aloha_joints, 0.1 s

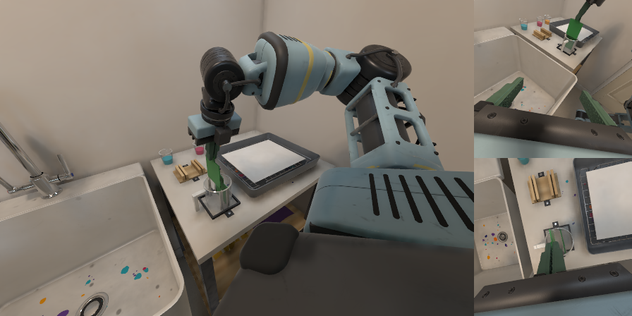R joints 14 118 39 124 -77 82 70, 443 -352 188, 32 -12 -94, -36 -93 0, 2. L joints 76 30 -17 126 -90 86 -11, 448 86 165, 14 -86 -50, -99 -17 1, 110. Torso joints 332. Base. Head -58 32. Camera 186 -76 405, 46 -72 -52, -84 -54 0
[1.330, 0.523, -0.304, 2.191, -1.574, 1.507, -0.198, 1.00, 0.247, 2.060, 0.680, 2.169, -1.338, 1.436, 1.230, 0.02, 0.332, 0.000, 0.000, 0.000, -1.005, 0.552]

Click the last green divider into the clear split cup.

[1.330, 0.523, -0.304, 2.191, -1.574, 1.507, -0.198, 1.00, 0.243, 2.054, 0.672, 2.180, -1.350, 1.429, 1.237, 0.00, 0.332, 0.000, 0.000, 0.000, -1.003, 0.553]
